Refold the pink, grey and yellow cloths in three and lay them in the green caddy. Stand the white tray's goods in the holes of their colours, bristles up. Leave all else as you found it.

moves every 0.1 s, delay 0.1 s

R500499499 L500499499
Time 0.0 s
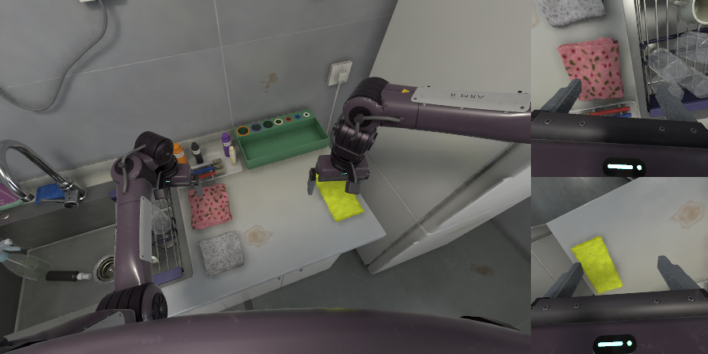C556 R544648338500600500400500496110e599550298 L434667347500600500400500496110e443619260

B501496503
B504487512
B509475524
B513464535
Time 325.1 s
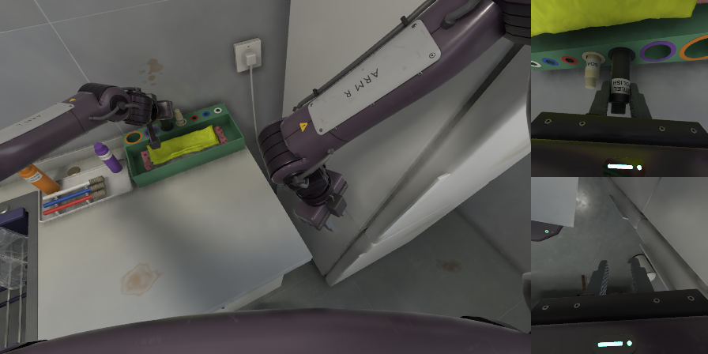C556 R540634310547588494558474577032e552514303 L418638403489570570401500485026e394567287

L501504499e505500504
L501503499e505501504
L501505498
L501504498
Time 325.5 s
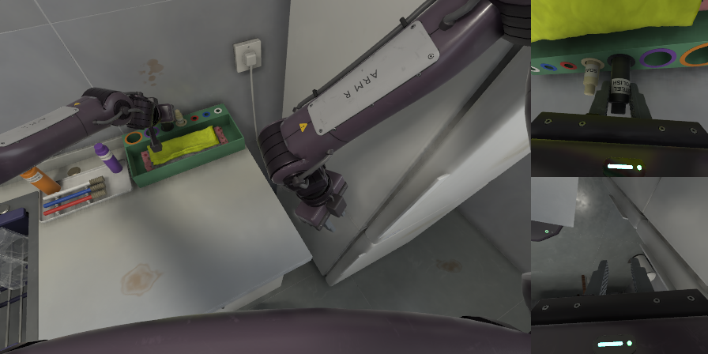C556 R540635310547588494558474577032e552514304 L419641403489570570401500485026e395567288

L501504499
L501504499
L501504498
L501504499
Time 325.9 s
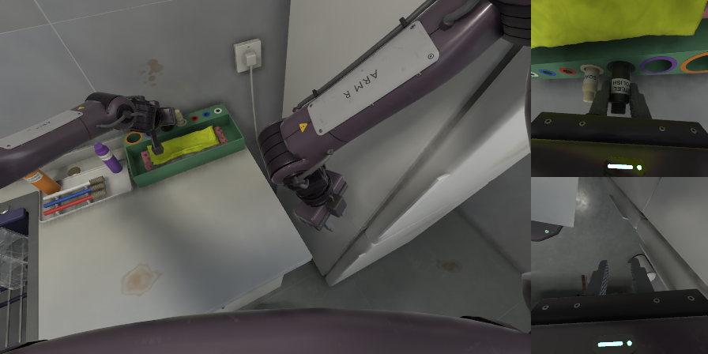C556 R540635310547588494558474577032e552514304 L419643403489570570401500485026e395568288

L501504499
L501504499
L501503498
hold
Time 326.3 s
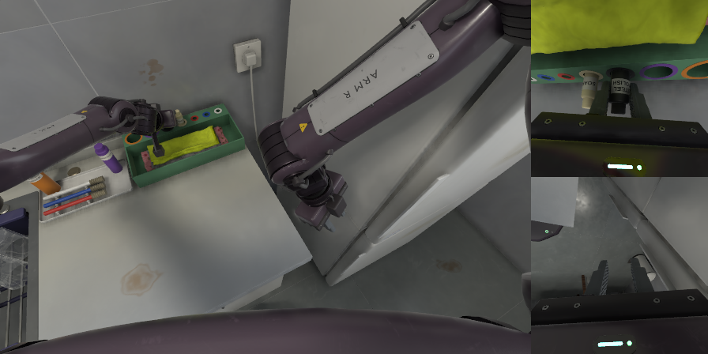C556 R540635310547588494558474577032e552514304 L419645403489570571401500485026e396570288

hold
hold
L501500499499500500510
L501500499499500500508
hold
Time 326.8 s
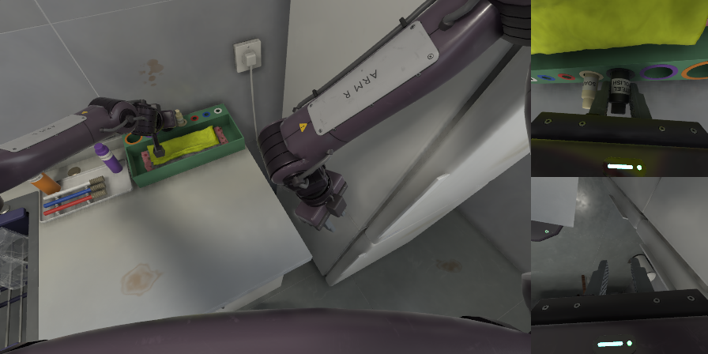C556 R540635310547588494558474577032e552514304 L419645404489570570401500485026e396570289

hold
hold
hold
hold
hold
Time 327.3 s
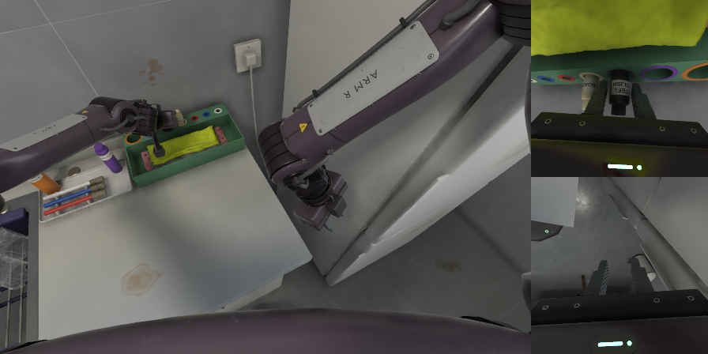C556 R540635310547588494558474578032e552514304 L419646403490571570401500485034e396570289

L501493493
L503486486500500500503
L504479480
L504476476500500500506
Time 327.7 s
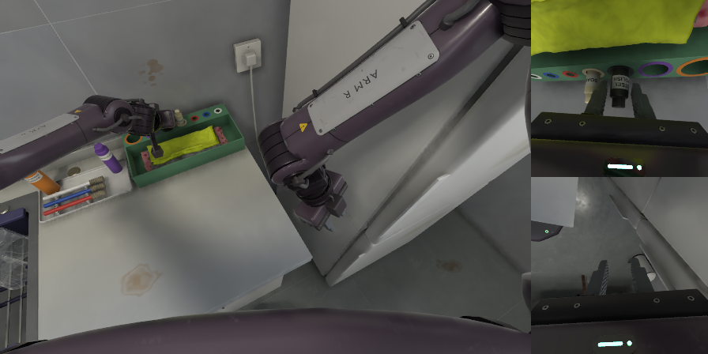C556 R540635309547588494558474577032e552514303 L420639397490571570401500485034e391567285

L499477474501498500500
L491480473500495500509e484490485
L479484471500493500500e484491482
L470487470500492500500e482492477
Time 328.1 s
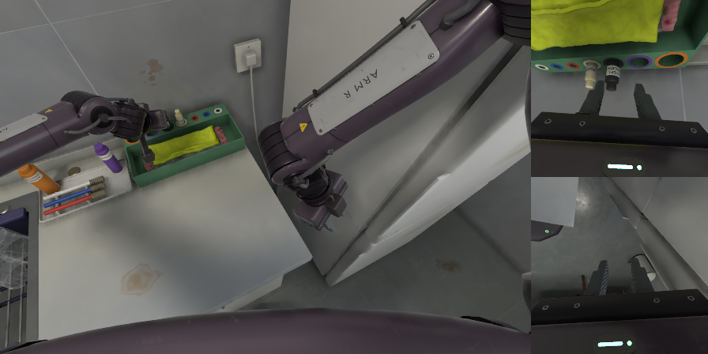C556 R540634310547588494558474577032e552514304 L415632387485570570402500479043e382563276

L465492468500492500500e482492474
L465495469500492500503
L467500470499493500500
L470502471500493500500
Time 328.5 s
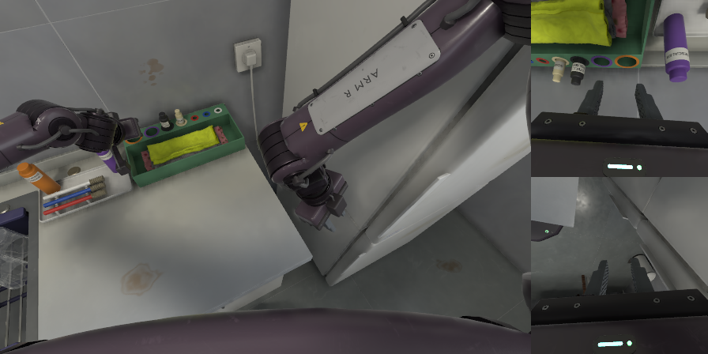C556 R540634310547588494558474577032e552514304 L397630372476571567406500466046e374560264

L473504473500494500500
L475506476500495501500
L479506481500496501500
L485505485500497500500
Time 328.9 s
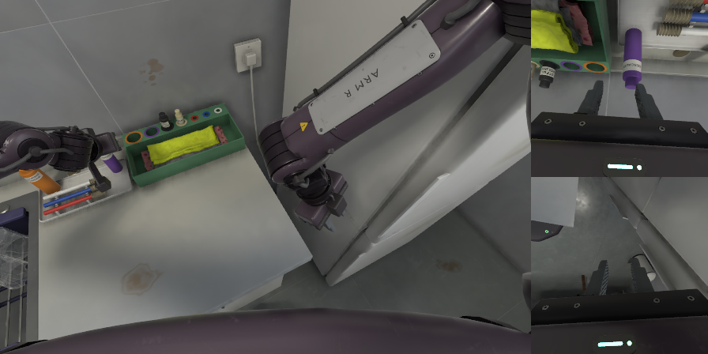C556 R540634310547588494558474577032e552514304 L387633363471570565409500459046e371558254

L493503492
hold
hold
hold
